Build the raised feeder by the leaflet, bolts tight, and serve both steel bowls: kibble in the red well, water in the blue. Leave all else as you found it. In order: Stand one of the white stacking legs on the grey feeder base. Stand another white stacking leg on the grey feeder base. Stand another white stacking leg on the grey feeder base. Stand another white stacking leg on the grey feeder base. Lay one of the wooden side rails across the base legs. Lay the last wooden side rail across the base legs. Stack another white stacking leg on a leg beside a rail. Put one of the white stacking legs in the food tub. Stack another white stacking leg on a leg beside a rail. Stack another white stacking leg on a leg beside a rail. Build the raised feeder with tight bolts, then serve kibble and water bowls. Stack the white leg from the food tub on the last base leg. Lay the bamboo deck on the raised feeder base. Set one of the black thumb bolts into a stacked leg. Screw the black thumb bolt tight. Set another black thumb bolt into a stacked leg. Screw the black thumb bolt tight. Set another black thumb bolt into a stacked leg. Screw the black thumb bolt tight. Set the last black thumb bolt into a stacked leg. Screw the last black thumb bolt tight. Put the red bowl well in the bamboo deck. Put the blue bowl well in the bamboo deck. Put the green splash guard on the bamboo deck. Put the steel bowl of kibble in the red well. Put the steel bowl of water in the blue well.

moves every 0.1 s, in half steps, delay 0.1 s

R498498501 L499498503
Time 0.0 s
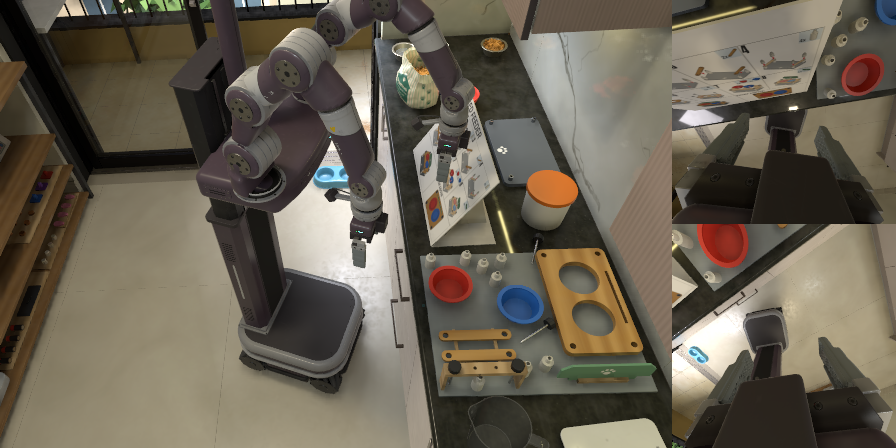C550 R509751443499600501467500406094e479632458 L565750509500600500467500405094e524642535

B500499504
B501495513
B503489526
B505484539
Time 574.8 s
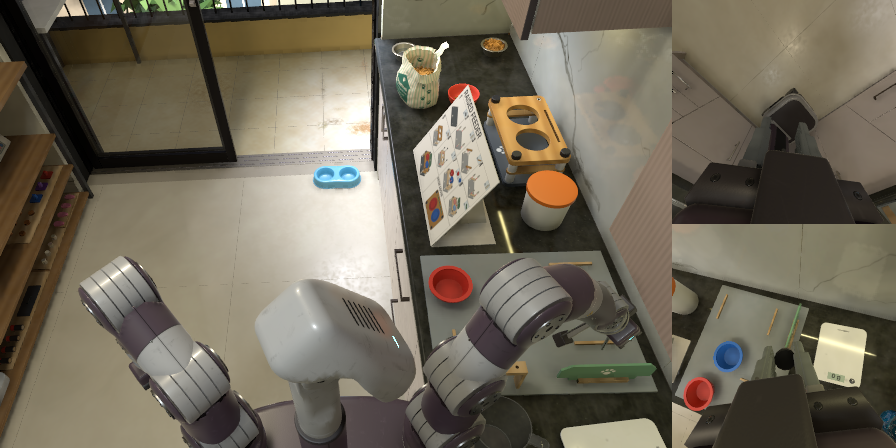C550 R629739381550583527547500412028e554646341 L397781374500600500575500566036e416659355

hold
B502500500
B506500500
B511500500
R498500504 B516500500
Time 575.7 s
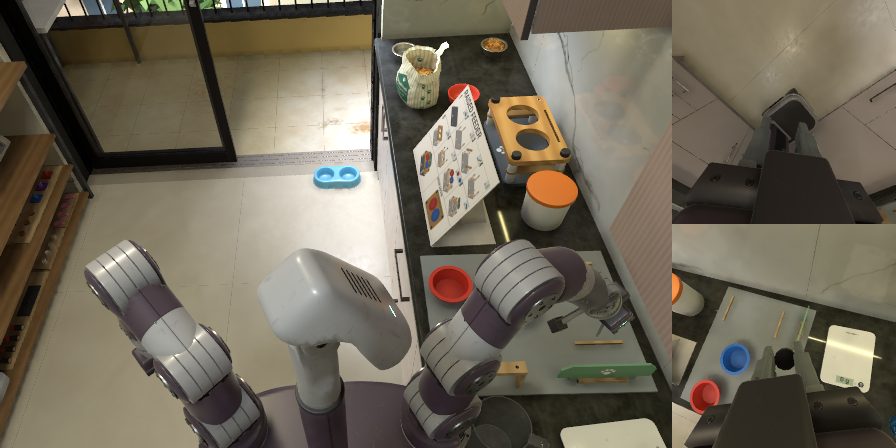C550 R629739390550582527547500412028e554645350 L396781383500600500575500566036e416659365

B538500500
B543500501
B547500501
B550500500
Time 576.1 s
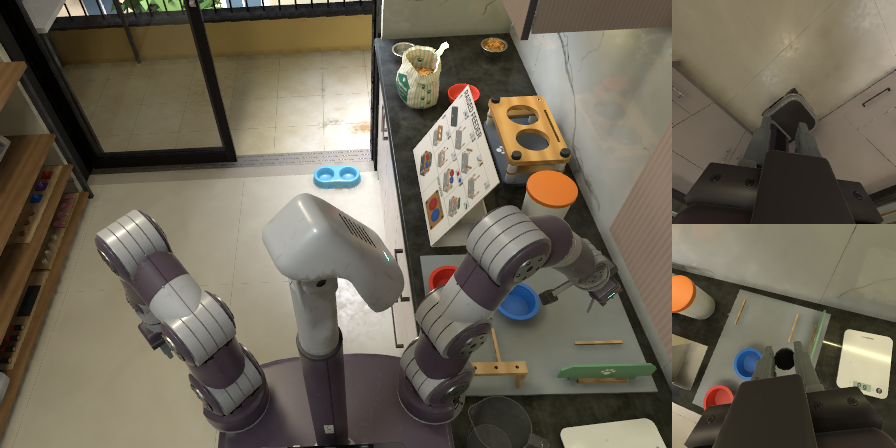C550 R629739405550582527547500412028e553645366 L396781398500600500575500566036e415659380

B554500500
B558500500
B560500500
B563500500
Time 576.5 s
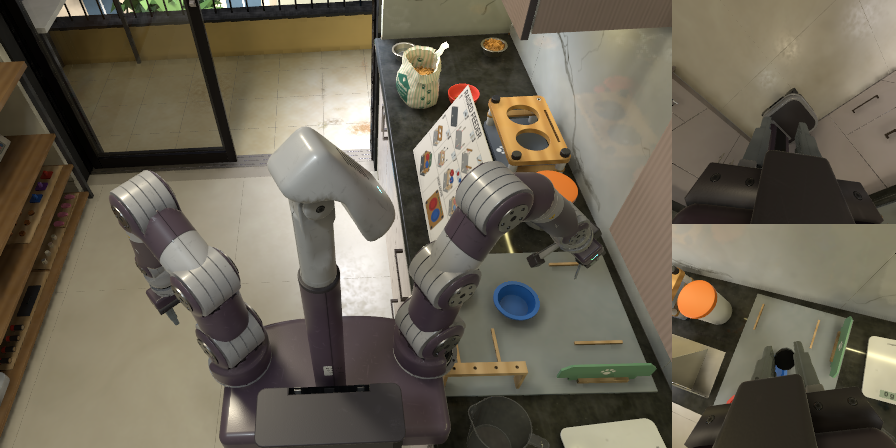C550 R628739428550582527547500412028e553645389 L395781421500600500575500566036e415659403

B566500501
B568500501
B570500500
B573500500
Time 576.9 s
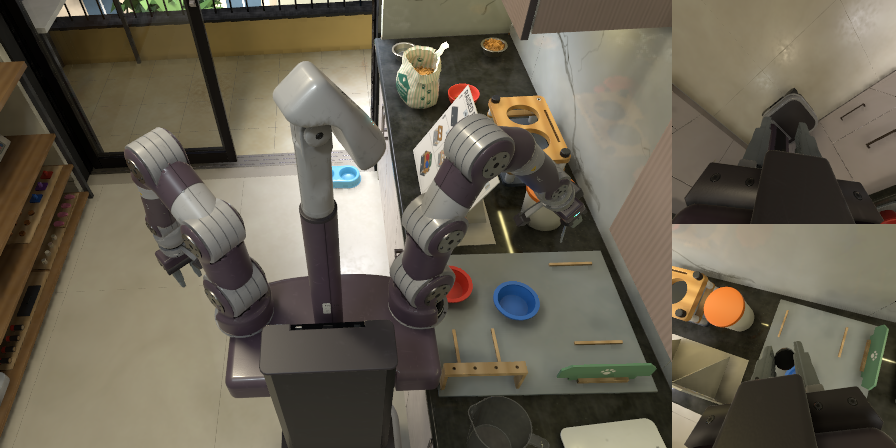C550 R627739456550582527547500412028e552645416 L395781449500600500575500566036e414659430

B575500500
B576500500
B576501501
B577501501
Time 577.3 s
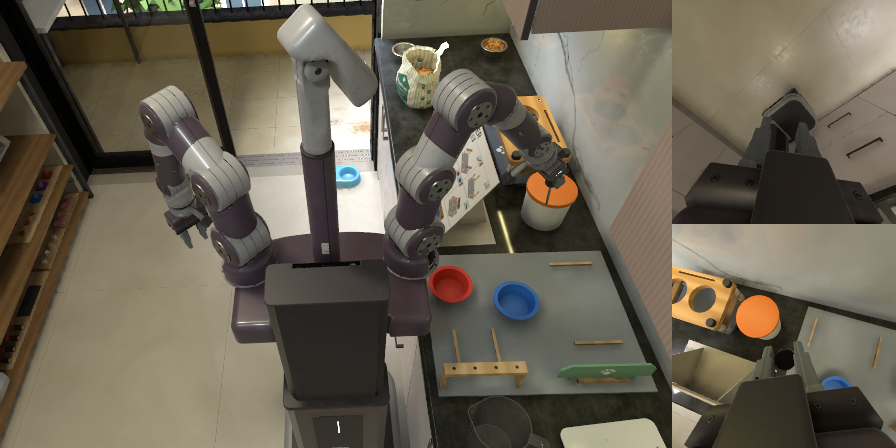C550 R626739488550582527547500412028e551645447 L394781480500600500575500566036e413659462

B577500500
B578500500
B578500500
B577500501
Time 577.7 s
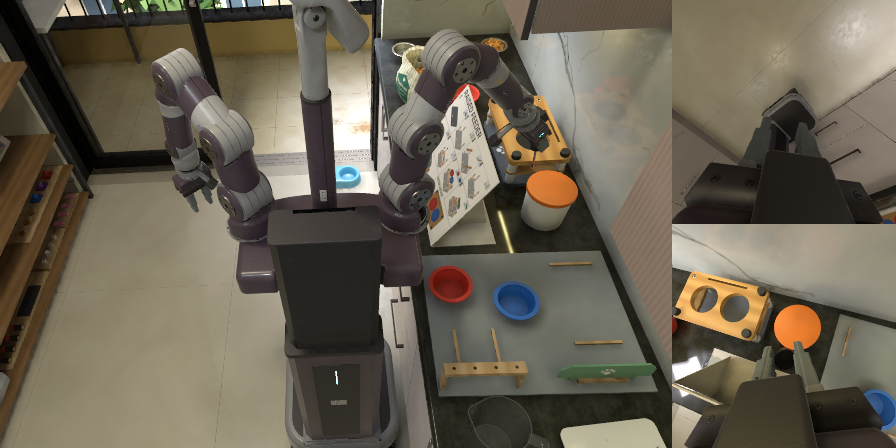C550 R625739521550582527548500412028e550645480 L392781513500600500575500567036e412659494

B576500501
B575500500
B574500500
B572500500
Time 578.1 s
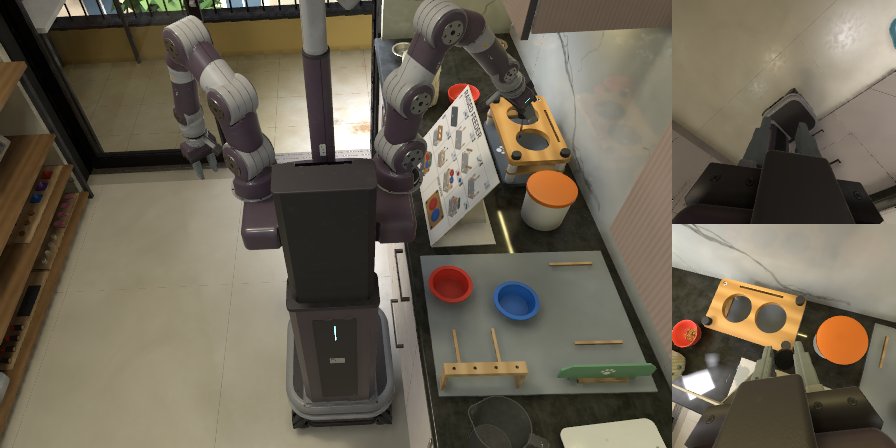C550 R624739553550582527548500412028e549645513 L391781545500600500575500567036e411659527

B570500500
B568500501
B566500501
B563500500
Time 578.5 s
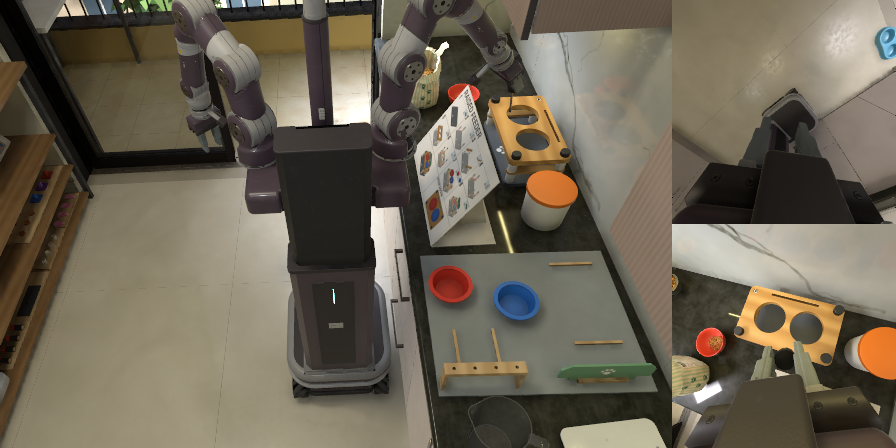C550 R623739583550582527548500412028e548645543 L390781575500600500574500567036e410659557

B560500500
B557500500
B554500500
B550500500
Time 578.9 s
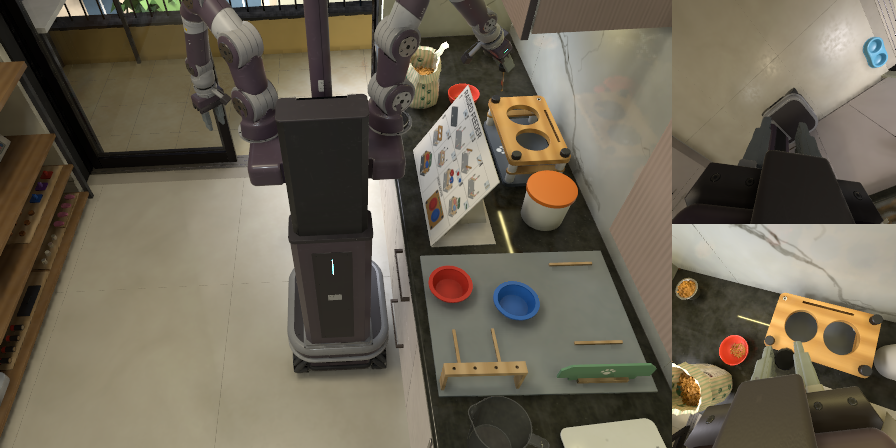C550 R622739609550582527548500412028e547645569 L390781601500600500574500567036e409659582

B546500501
B542500501
B538500500
B534500500
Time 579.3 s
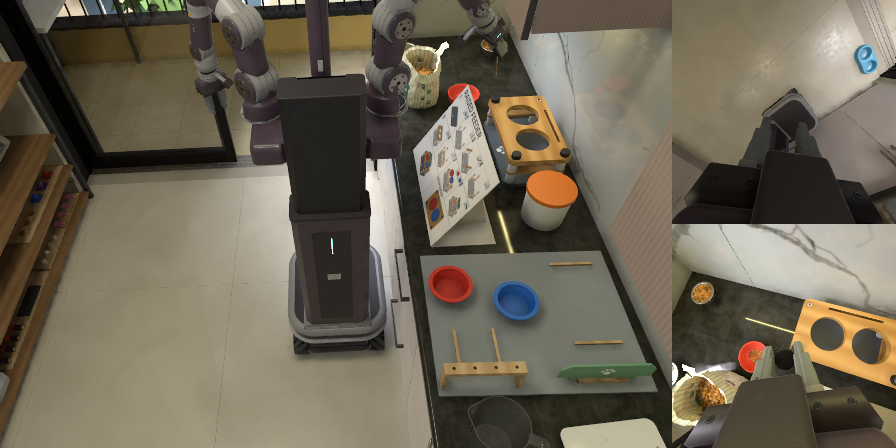C550 R622739630550582527548500412028e547645589 L389781621500600500574500567036e408659602

B529500500
B525500500
B520500500
B516500500
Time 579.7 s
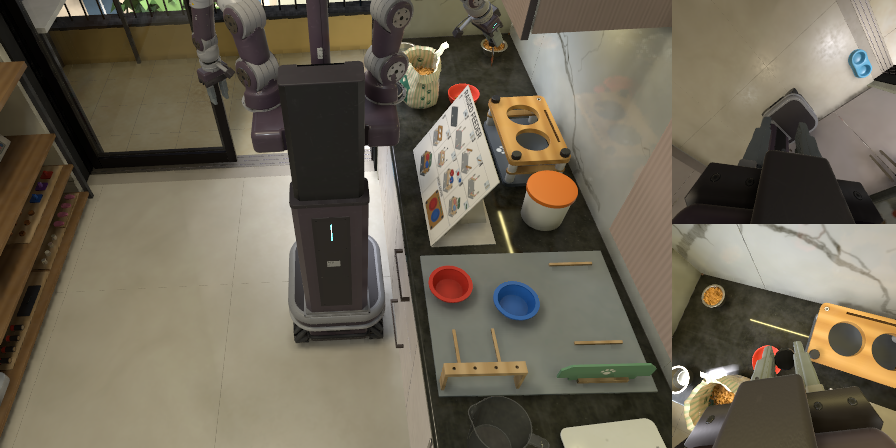C550 R621739642550583527548500412028e546645601 L388781634500600500574500567036e408659615

B511500500
B506500500
hold
hold
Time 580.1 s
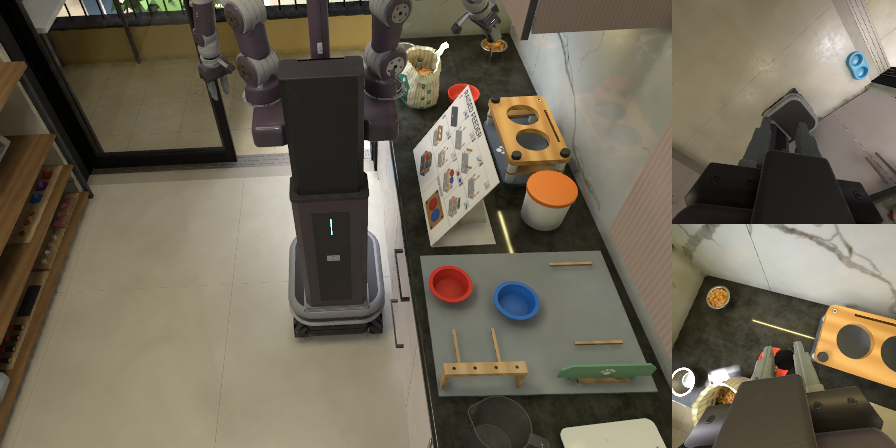C550 R621739648550582527548500412028e546645606 L388781639500600500574500567036e408659620

hold
hold
hold
hold
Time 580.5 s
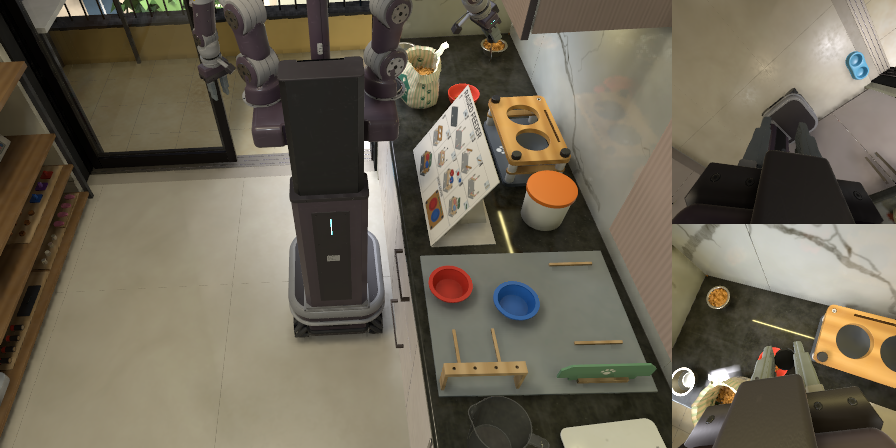C550 R621739647550582527548500412028e546645606 L388781638500600500574500567036e408659620

R500506500e500508500 L500506500e500508500
R499520497e500522500 L501520498e500522500
R499536497e500536500 L501538498e499538502
R500548500e504544502 L498550499e496548505
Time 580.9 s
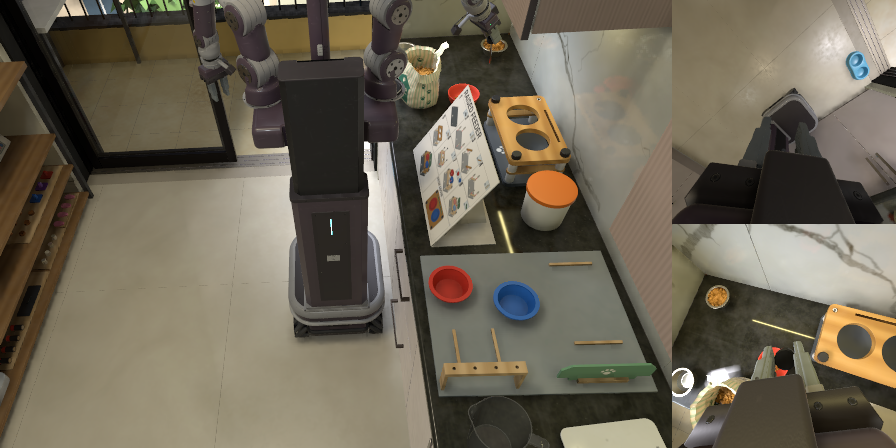C550 R621741647550582527548500412028e546647606 L388783638500600500574500567036e408661620

R500552500e505546503 L498552499e496550505
R500548500e504544502 L500546500e497546501
R500542500e500542500 L500542500e500542500
R498538499e498542499 L500540500e501542498
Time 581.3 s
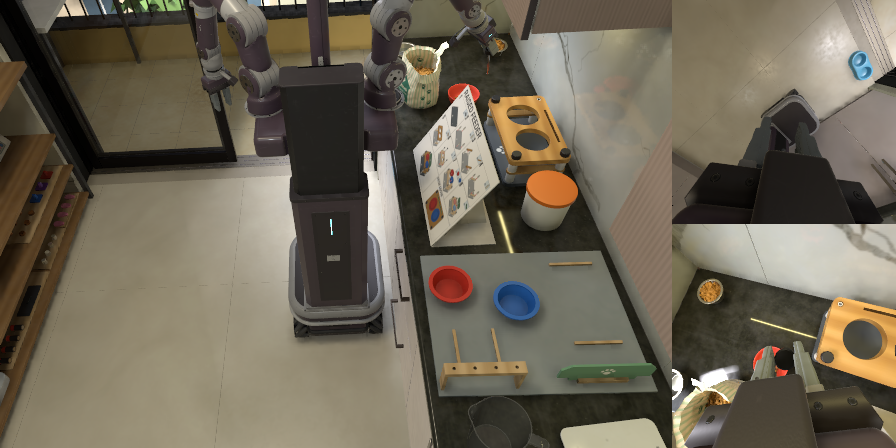C550 R621752647550582527548500412028e547657607 L388793638500600500574500567036e407671621

R499540497e498542499 L498540499e500542500
R501538498e498542499 L498538499e501540498
R500528500e493540497 L501530498e508534493
R500514500e493524497 Le508520493
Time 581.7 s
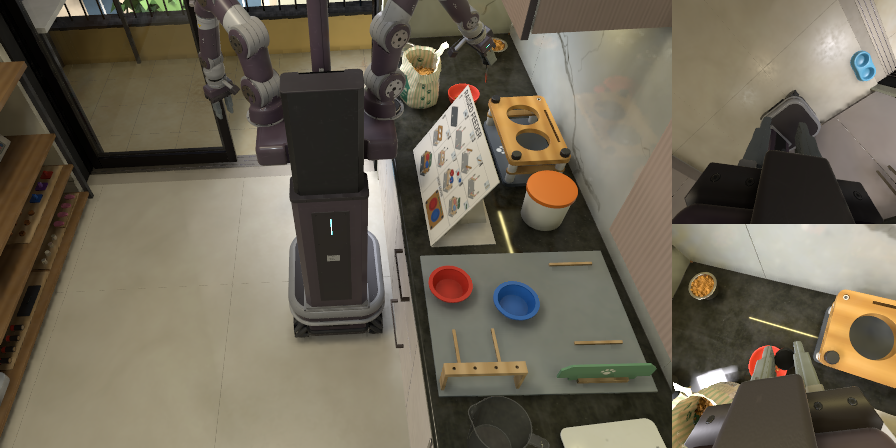C550 R621760647550582527548500412028e547666607 L388802638500600500574500567036e407680621

hold
hold
R498500499
hold
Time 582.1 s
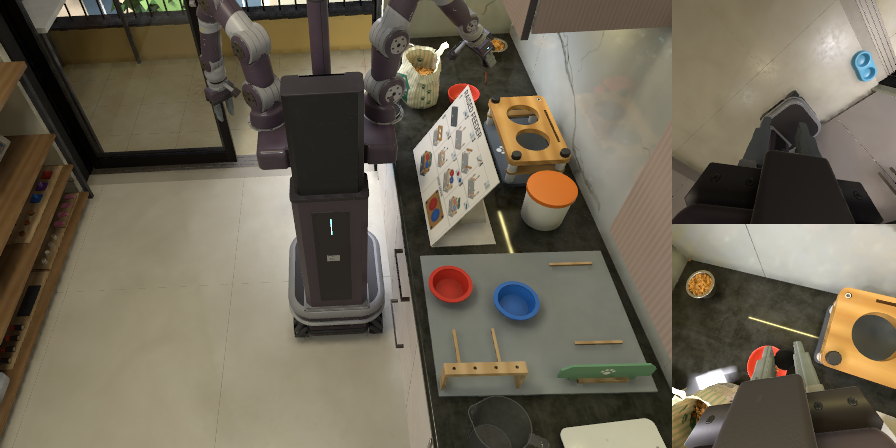C550 R621762647550582527548500412028e546669606 L388804638500600500574500567036e408682620

R501498498
R516494490500504500500
R534490481500508500500
R552488474500512500500 L500500500
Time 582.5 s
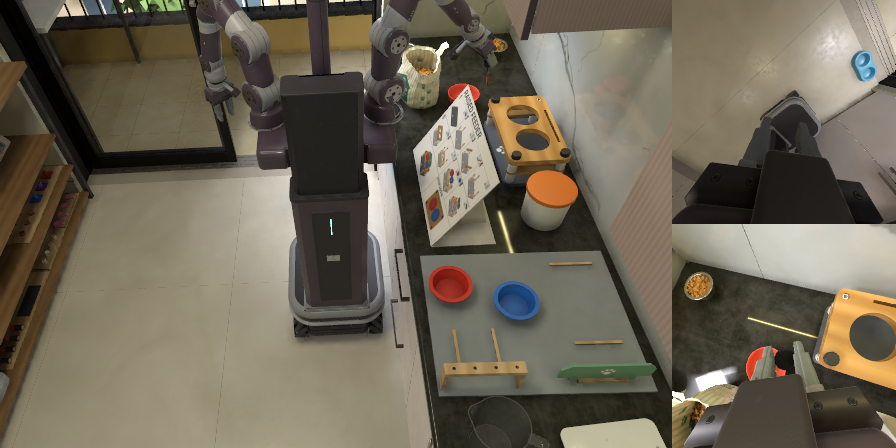C550 R623762646550583526546500411028e546669606 L388804638500600500574500567036e408682620

R563486466500514500500
R567486461498516499500
R567486461498514499500
R565490462499514502500
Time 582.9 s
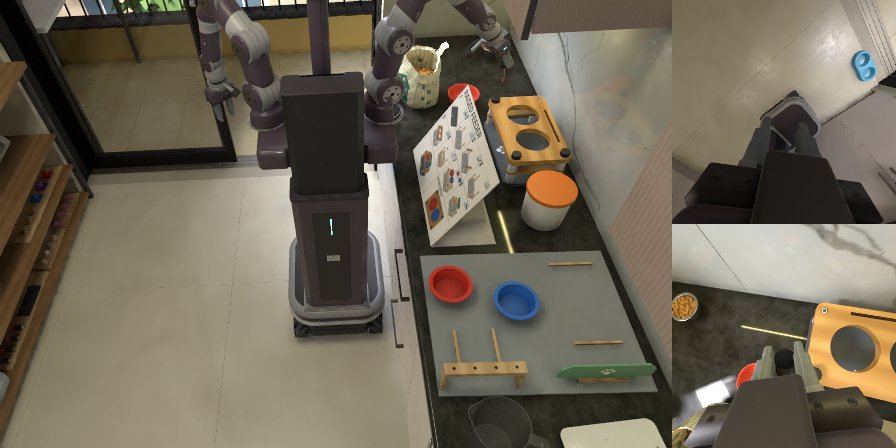C550 R636759640552583521537500407028e552670607 L388804638500600500574500567036e408682620

R563494461498514504500
R560496462498514504500
R559498464498512504500
R555498469498510504500
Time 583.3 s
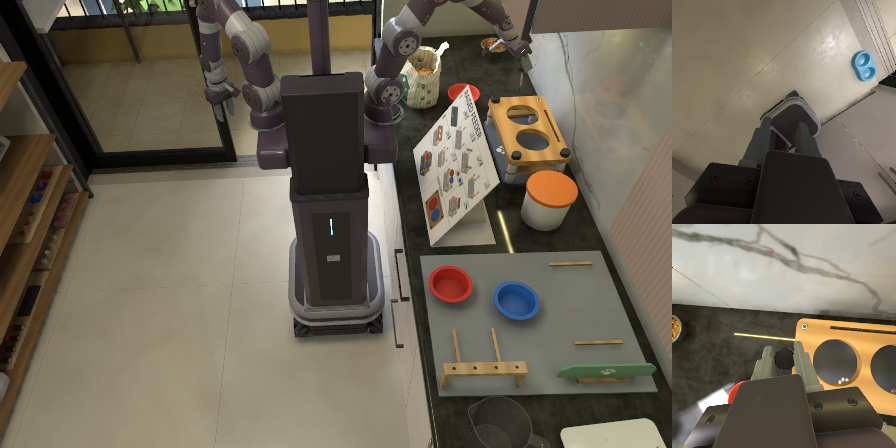C550 R649758632550585516529501404028e561673607 L388804638500600500574500567036e408682620

R549498472497508505500
R543500479497508507500
R543502480498506508500
R538500485499504506500
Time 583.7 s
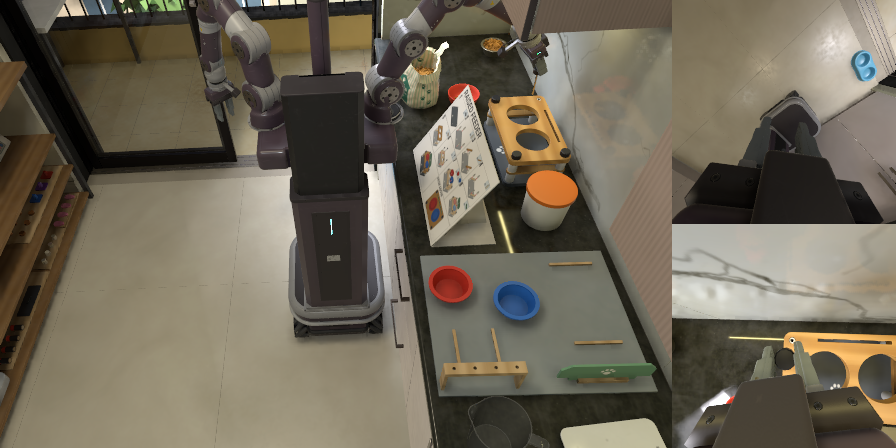C550 R660759627546588511523500403028e570678607 L388804638500600500574500567036e408682620

R531500486499504506500
R520500492498504504500
hold
hold
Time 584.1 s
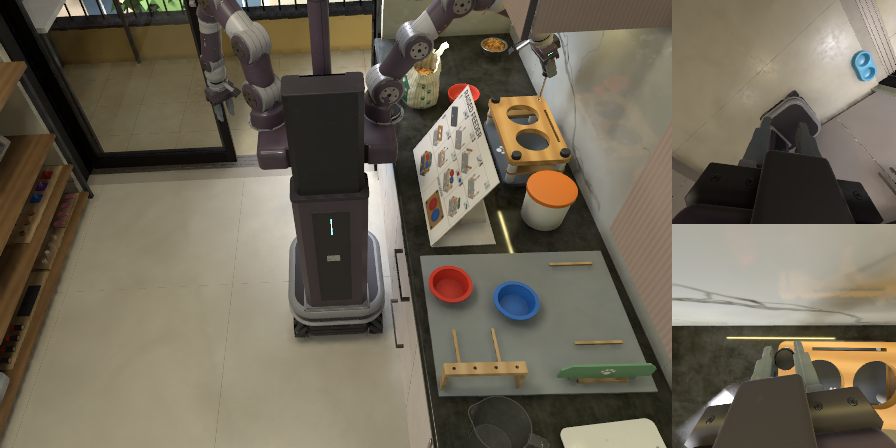C550 R666759625543590510520501402028e577682607 L389804638500600500574500567036e408682620

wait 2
L498500499
hold
R496496500
hold
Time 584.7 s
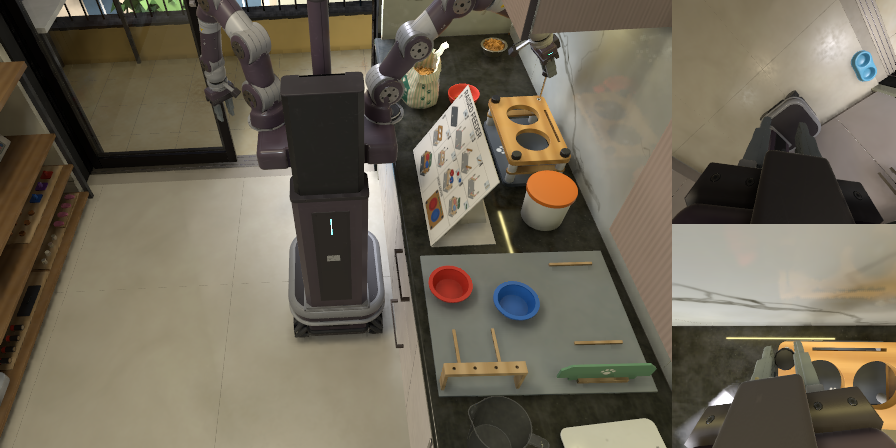C550 R666759625543590509520500402028e577682607 L388804638500600500574500567036e408682620

R497498501
hold
hold
R499508502
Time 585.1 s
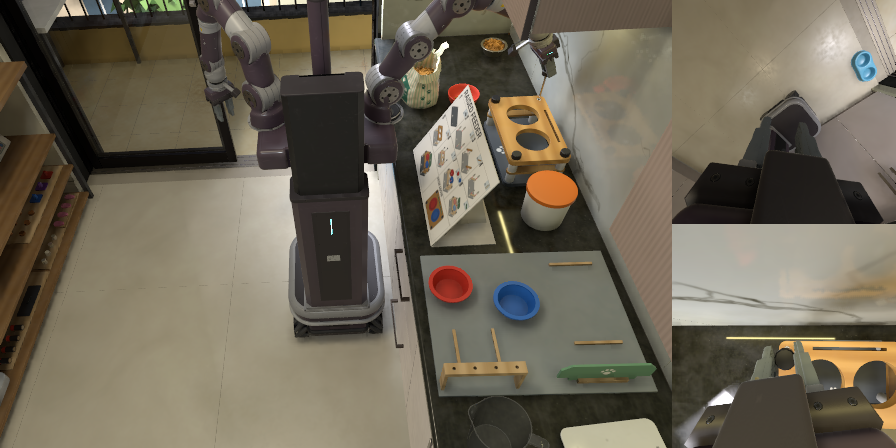C550 R666759625543590509520500402028e577682607 L388804638500600500574500567036e408682620

R499516506
R500522504
R499520502
R498524499
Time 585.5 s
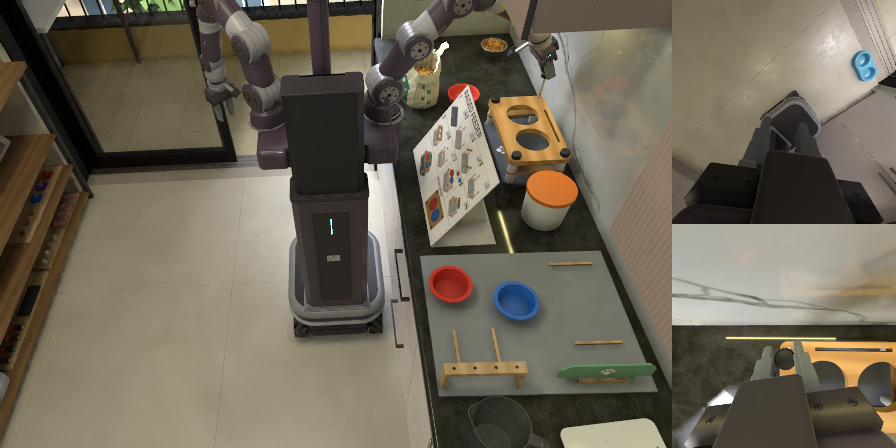C550 R666762626543590509520500402028e578683607 L388804638500600500574500567036e408682620

R498528499
R498532499
R498534499
R498534499
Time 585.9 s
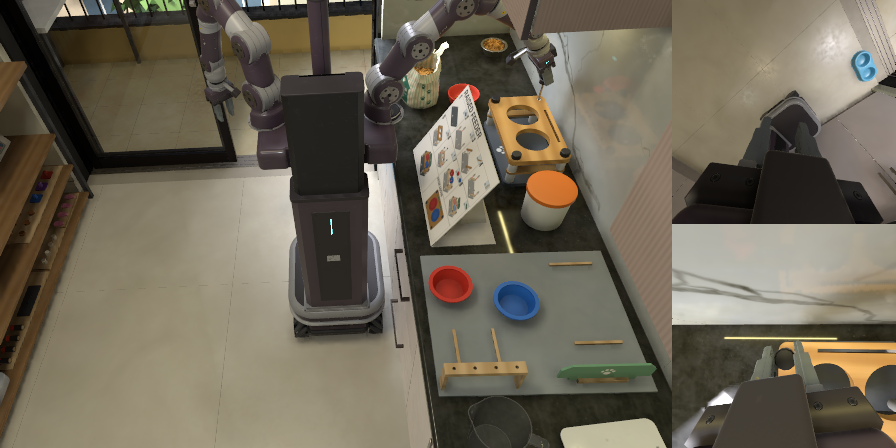C550 R666769626543590509520500402028e580685608 L388804638500600500574500567036e408682620

R498534499
R498536499
R498534499
R498528499
